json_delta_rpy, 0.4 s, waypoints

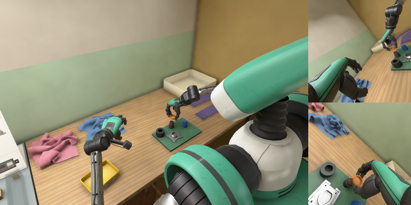R 559 -122 885, 3 -1 -100, 98 17 3, 28, tips 15 26 124, 24 68 125, 6 68 125, -10 43 56, -22 42 51. L 532 199 962, 42 -38 -82, -61 55 -57, 54, tips 15 -12 124, 24 -81 126, 6 -81 125, -10 -40 66, -22 -39 59. Base. Camera -84 403 1530, 71 -44 -55, -54 -84 -2

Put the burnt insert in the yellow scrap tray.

{"right": {"position": {"x": 42.3, "y": -160.2, "z": 26.4}, "rotation": {"roll": 4.3, "pitch": -23.8, "yaw": -6.6}, "grip": 0.14, "thumb": {"thumb_x": 0.7, "thumb_y": 14.6, "thumb_z": -4.0}, "index": {"index_x": -1.1, "index_y": -7.1, "index_z": -1.6}, "middle": {"middle_x": -0.1, "middle_y": -5.5, "middle_z": -1.3}, "ring": {"ring_x": -0.1, "ring_y": 0.5, "ring_z": -0.2}, "little": {"little_x": 0.3, "little_y": 0.1, "little_z": -0.3}}, "left": {"position": {"x": 11.0, "y": -136.9, "z": -30.4}, "rotation": {"roll": 10.9, "pitch": 10.6, "yaw": -2.3}, "thumb": {"thumb_x": 0.1, "thumb_y": 0.2, "thumb_z": 0.0}, "index": {"index_x": 0.0, "index_y": -0.2, "index_z": 0.0}, "middle": {"middle_x": 0.0, "middle_y": -0.1, "middle_z": 0.0}, "ring": {"ring_x": 0.0, "ring_y": 0.0, "ring_z": -0.6}, "little": {"little_x": 0.2, "little_y": 0.1, "little_z": -0.1}}}
